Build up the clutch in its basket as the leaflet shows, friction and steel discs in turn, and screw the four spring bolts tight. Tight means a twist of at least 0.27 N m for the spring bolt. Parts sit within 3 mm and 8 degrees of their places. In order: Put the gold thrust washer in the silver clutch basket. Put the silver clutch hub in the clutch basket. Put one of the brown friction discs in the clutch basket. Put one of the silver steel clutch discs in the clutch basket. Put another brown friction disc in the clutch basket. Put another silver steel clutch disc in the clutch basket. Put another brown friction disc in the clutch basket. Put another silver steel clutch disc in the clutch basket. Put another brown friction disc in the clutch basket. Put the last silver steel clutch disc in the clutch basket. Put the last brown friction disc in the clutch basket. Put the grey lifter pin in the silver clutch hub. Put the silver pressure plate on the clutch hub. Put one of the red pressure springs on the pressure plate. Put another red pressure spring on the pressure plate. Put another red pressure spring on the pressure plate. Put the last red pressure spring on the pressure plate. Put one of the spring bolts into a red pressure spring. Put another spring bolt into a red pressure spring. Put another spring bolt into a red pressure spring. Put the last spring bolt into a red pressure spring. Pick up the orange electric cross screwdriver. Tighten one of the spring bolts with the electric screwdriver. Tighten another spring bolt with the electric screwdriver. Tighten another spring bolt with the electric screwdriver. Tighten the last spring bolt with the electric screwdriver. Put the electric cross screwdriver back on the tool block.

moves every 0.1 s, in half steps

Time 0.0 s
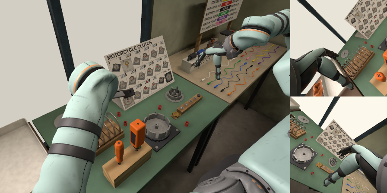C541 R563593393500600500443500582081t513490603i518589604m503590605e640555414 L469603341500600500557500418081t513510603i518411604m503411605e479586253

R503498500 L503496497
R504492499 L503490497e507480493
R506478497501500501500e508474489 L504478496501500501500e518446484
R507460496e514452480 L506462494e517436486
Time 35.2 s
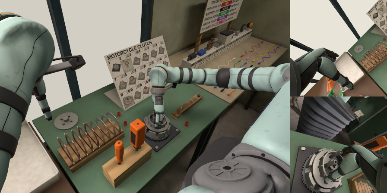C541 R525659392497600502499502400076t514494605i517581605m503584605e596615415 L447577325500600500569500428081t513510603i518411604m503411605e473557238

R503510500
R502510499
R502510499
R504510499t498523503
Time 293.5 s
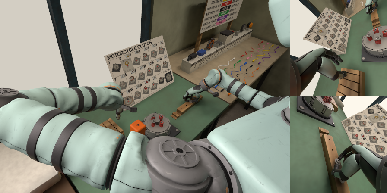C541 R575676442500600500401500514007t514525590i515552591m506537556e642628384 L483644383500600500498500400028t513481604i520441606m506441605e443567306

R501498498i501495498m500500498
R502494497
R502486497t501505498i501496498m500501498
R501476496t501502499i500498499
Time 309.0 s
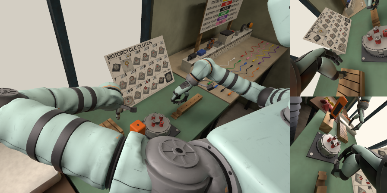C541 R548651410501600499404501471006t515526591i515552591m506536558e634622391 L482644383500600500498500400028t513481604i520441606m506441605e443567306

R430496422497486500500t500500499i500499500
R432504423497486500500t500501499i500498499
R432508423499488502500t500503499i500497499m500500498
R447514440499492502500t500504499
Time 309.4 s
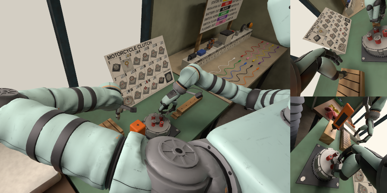C541 R532652392501600498408501462006t515525590i515552591m506536559e621625390 L482644383500600500498500400028t513481604i520441606m506441605e443567306

R474522468i500496499m500500497
R494520488
R502510497m500500498
R503504500m500501498
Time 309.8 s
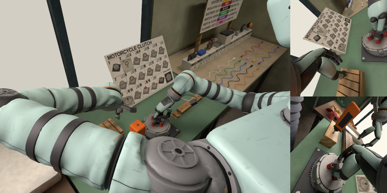C541 R528656388501600498408500460006t515526590i515551592m506537556e618628388 L482644383500600500498500400028t513481604i520441606m506441605e443567306

Rt500502499i500498499
Rm500500501
Rt500501499i500499499
R503498500t500501500m500499503
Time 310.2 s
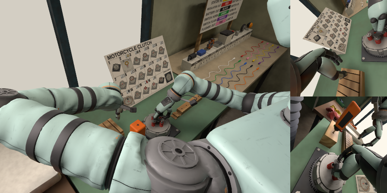C541 R528657388501600498408500460006t515526590i515551592m506537556e618628388 L482644383500600500498500400028t513481604i520441606m506441605e443567306

hold
Rm500500503
hold
R501496498503498500500
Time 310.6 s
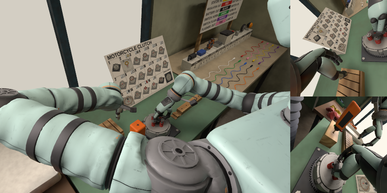C541 R528657388501600498408500460006t515525591i515551591m506537559e618628388 L482644383500600500498500400028t513481604i520441606m506441605e443567306

R502496497512498504500e502504494
R502496497521500505500
R502496497515500503500
R503498500506500502500
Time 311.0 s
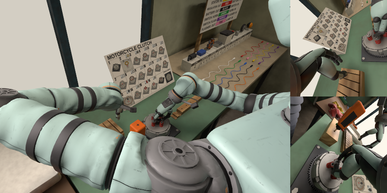C541 R528657388498600508409502460006t515525591i515551591m506537560e619629387 L482644383500600500498500400028t513481604i520441606m506441605e443567306

R503500500
hold
hold
hold
R502498501490500507500
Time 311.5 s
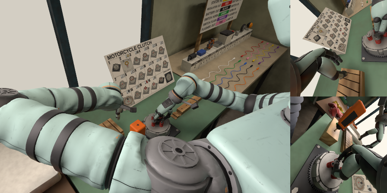C541 R529657388498600509408502460006t515525591i515551591m506537560e620629387 L482644383500600500498500400028t513481604i520441606m506441605e443567306

R502498501482500514500
R503500500489500509500
hold
R501500498499500502500
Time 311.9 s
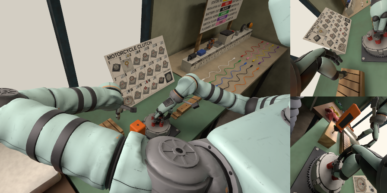C541 R528658388492600500409493460006t515525591i515551591m506537560e621631385 L482644383500600500498500400028t513481604i520441606m506441605e443567306

R501502498
R501502498
R501502498
hold
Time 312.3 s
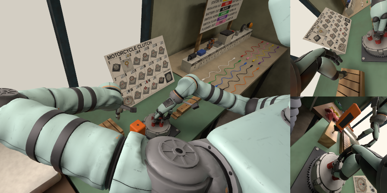C541 R528658388492600500409492460006t515525591i515551591m506537560e621631384 L482644383500600500498500400028t513481604i520441606m506441605e443567306

Rt501502499i500499500
Rt501503499i500498500m500500499
R501500498m500500498
Rm500500497
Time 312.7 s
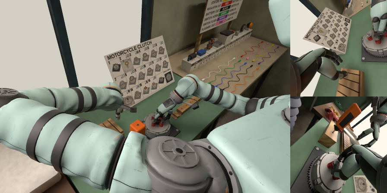C541 R528659389492600500409492460006t515525591i515551591m506537559e621632384 L482644383500600500498500400028t513481604i520441606m506441605e443567306

R501502498
R501504498
R500504497
R501502498t499501500
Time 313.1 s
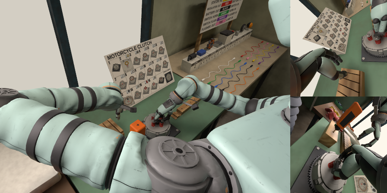C541 R528660389492600500409492460004t516527590i515550591m506537557e621632384 L482644383500600500498500400028t513481604i520441606m506441605e443567306

Rm500500501
Rm500500502
hold
Ri500500501m499500502
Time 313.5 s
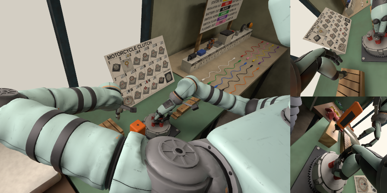C541 R528660389492600500409492460003t515527590i515550591m506536558e621632383 L482644383500600500498500400028t513481604i520441606m506441605e443567306

R501498498i500499500m499500502
Rt501502499m500500501
Ri501498499m500500499
Rt501503499i501497499m500500498
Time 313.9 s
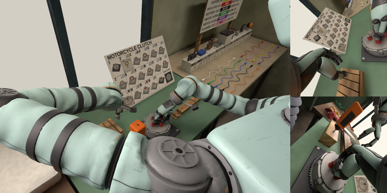C541 R528660388492600500409492460003t515527590i515550591m505536559e621632383 L482644383500600500498500400028t513481604i520441606m506441605e443567306

Rm500500498
Rm500500498
Ri500497499
hold
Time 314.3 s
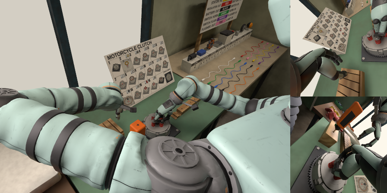C541 R528660388492600500409492460003t515527590i516550591m505536557e621632383 L482644383500600500498500400028t513481604i520441606m506441605e443567306

R501492498
R504484498
R513474502498498499500
R527470507495494496500
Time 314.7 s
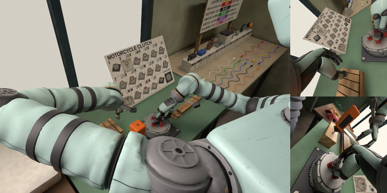C541 R530656389492600499409492459003t515527590i515549591m505536556e622631385 L482644383500600500498500400028t513481604i520441606m506441605e443567306

R551482515494492495500
R570500519494490495500
R575522520495490496500
R572538520498492499500
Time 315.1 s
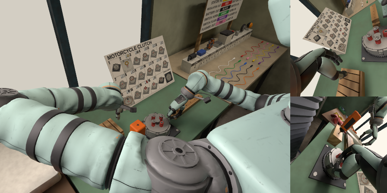C541 R545659393495600494412493453003t515527590i515549591m505536556e632628386 L482644383500600500498500400028t513481604i520441606m506441605e443567306

R570546519500494500500
R567546519500494500500
R560544526502494501500
R551544532502494501500
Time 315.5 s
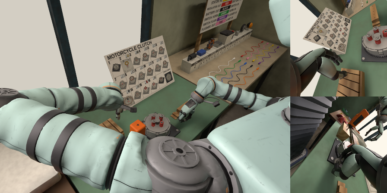C541 R559669399494600495414492449003t515527590i515549591m505536556e643628383 L483644383500600500498500400028t513481604i520441606m506441605e443567306

R540542537503494502500
R531536540506494502500
R522528531506496502500
R514518522503498502500
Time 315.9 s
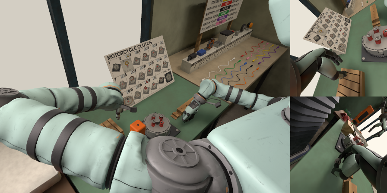C541 R565677407492600497417492445003t515527590i515549591m505536556e645628382 L483644383500600500498500400028t513481604i520441606m506441605e443567306

R507508510502498501500
R505502504503498500500
hold
hold
hold
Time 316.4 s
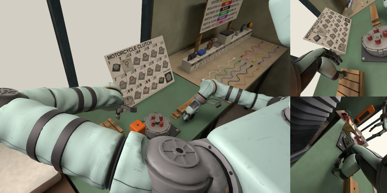C541 R565678408492600498417493444003t515527590i515549591m505536556e645627383 L483644383500600500498500400028t513481604i520441606m506441605e443567306

R500504500
R500510500
R500510497
R500508497
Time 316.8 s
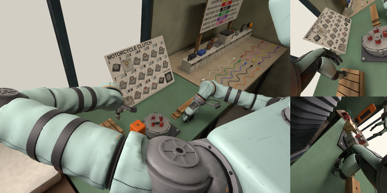C541 R565681408492600498417492445003t515527590i515549591m505536556e644628382 L483644383500600500498500400028t513481604i520441606m506441605e443567306

R501504498
R501502498
R501502498
hold
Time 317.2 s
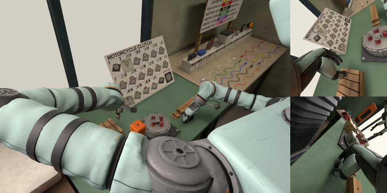C541 R565681408492600498417492444003t515527591i516549590m505536556e644628382 L483644383500600500498500400028t513481604i520441606m506441605e443567306

hold
Rt501502499i500499500
Rt500501500i500500501
Rt500499500i500501500
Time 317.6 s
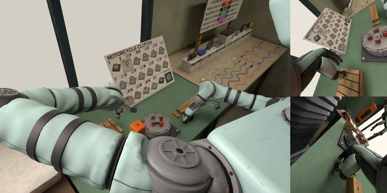C541 R565681408492600498417492444003t515527591i516549590m505536556e644628382 L483644383500600500498500400028t513481604i520441606m506441605e443567306

Rt500498500i500502500
Rt500497500i500503500
Rt500497500i500503500
R501498498t499493500i499509501m500500502
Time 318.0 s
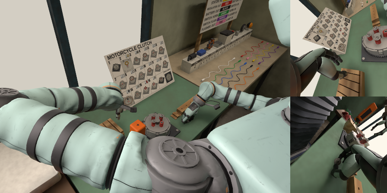C541 R565682408492600498417493444008t515524591i516552590m505536556e644628382 L483644383500600500498500400028t513481604i520441606m506441605e443567306

Rt499495501m500500504
Rt499497500i499506501m500500505
hold
hold
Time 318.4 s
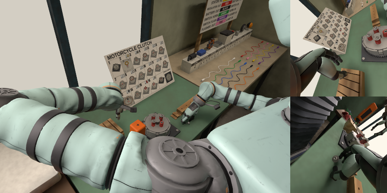C541 R565682408492600498417493445016t514519591i514559591m505536561e644628382 L483644383500600500498500400028t513481604i520441606m506441605e443567306

Rm500500501
hold
hold
hold
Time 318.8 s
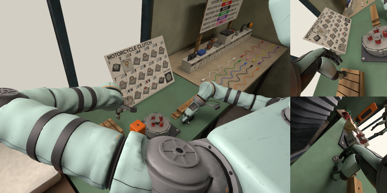C541 R565682408492600498417493445016t514519591i514559591m505536562e644628382 L483644383500600500498500400028t513481604i520441606m506441605e443567306

R501490498
R501482498
R501474498
R501470498e503498502
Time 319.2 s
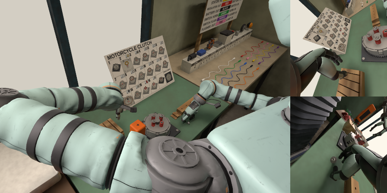C541 R565679408492600498417493445016t514519591i514559591m505536562e645627383 L483644383500600500498500400028t513481604i520441606m506441605e443567306

R500470497
R500476497
R501484498
hold
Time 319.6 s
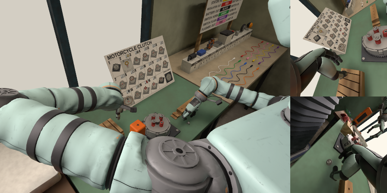C541 R565674408492600499417493445016t514519591i514559591m505536562e646627383 L483644383500600500498500400028t513481604i520441606m506441605e443567306

hold
hold
R501498498505494506500t500502499i500499499
R502498497512486514500t500505499i500496499m500500499
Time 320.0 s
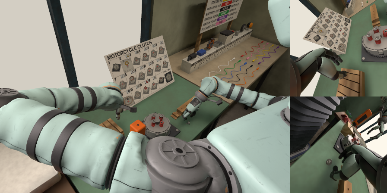C541 R565674408489599501419491441015t514520591i514559591m505536562e646627383 L482644383500600500498500400028t513481604i520441606m506441605e443567306

R507498493519478521500t500502500i500499500m500501500
R511500491523474526500t500503499i500497499m500500499
R514500491523472529500t500499500i500501501m500500501
R515500489523470529500
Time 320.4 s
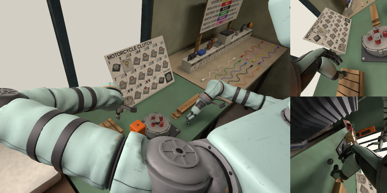C541 R567674407467594513435488425012t514522590i514557591m505536562e652628379 L483644383500600500498500400028t513481604i520441606m506441605e443567306

R517502487524472528500
R515502489524472528500
R515502489524470528500
R515502489524472528500
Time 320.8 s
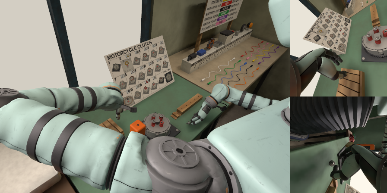C541 R570675405445581519456492410013t514521590i514558592m505536562e657628375 L483644383500600500498500400028t513481604i520441606m506441605e443567306

R514502491523472526500
R509502494523472526500
R505502496518480520500
R501498498509488511500
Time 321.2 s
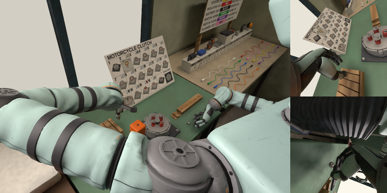C541 R571675404428567519473499404013t514521590i514558592m505536562e659628372 L483644383500600500498500400028t513481604i520441606m506441605e443567306

R501496498504494505500
R501498498503498502500
hold
hold
hold
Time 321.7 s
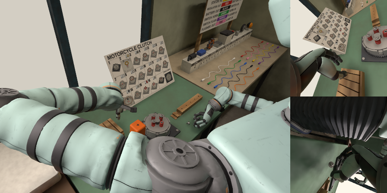C541 R571675404427565519475500403013t514521590i514558592m505536562e659628372 L483644383500600500498500400028t513481604i520441606m506441605e443567306

R496502502494490501500t500498500i500502500
R491508506492484501500
R486512505494490501500
R484512501
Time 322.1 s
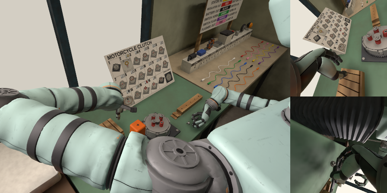C541 R569677405425565510483496402016t514520590i514560592m505536562e655628376 L483644383500600500498500400028t513481604i520441606m506441605e443567306

R486510499
R488508499
R491506499
R493504500
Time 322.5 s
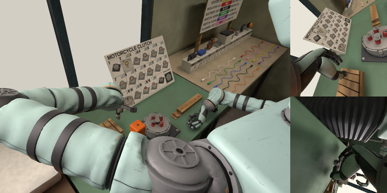C541 R566680405425566510483496402016t514519590i514560592m505536562e652629377 L483644383500600500498500400028t513481604i520441606m506441605e443567306

hold
hold
hold
hold
R500496500500498500500
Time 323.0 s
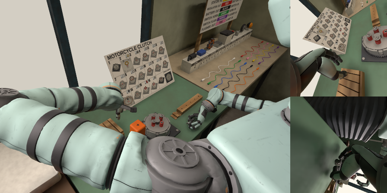C541 R566680405425566510483496402016t514519590i514560592m505536562e651630377 L483644383500600500498500400028t513481604i520441606m506441605e443567306

hold
hold
hold
Rt500502500i500497500
Rt500505500i500495500
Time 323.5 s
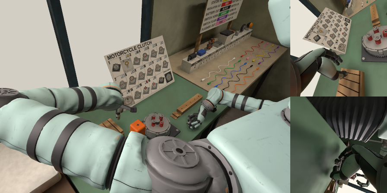C541 R566680406425566510483496401015t514520590i514558592m505536562e651629378 L483644383500600500498500400028t513481604i520441606m506441605e443567306

Ri500495500
Rt501503500i501495500
Rt501502500i501495500
Ri501495500
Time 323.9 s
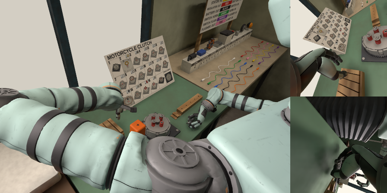C541 R566680406425566510483496401008t515524590i515553592m505536562e651629378 L483644383500600500498500400028t513481604i520441606m506441605e443567306

Rt500498500i500499499
Rt500501499i500497498m500500499
Rt500503499i500497498m500500497
R500498497i500496499
